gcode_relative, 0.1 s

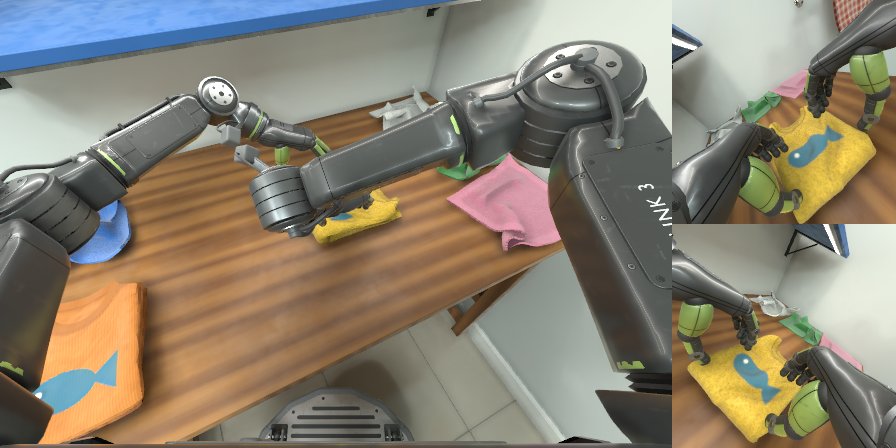R 460 1 77, 26 0 -97, 71 -68 19, 55, tips 15 11 124, 21 82 126, 4 82 125, -12 82 122, -27 84 109. L 560 58 64, -12 -24 -96, -25 95 -21, 55, tips 15 -12 124, 21 -82 125, 4 -82 125, -13 -82 122, -27 -84 109. Base. Head 0 52. Camera 99 2 486, 62 0 -78, 0 -100 0

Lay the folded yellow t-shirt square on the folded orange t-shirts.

T1 G91 G1 X-1.7 Y4.9 Z-7.4 A-0.3 B-0.3 C-0.5 S55.2
T2 G91 G1 X-1.8 Y5.0 Z-4.1 A-0.1 B-0.1 C-0.1 S55.3
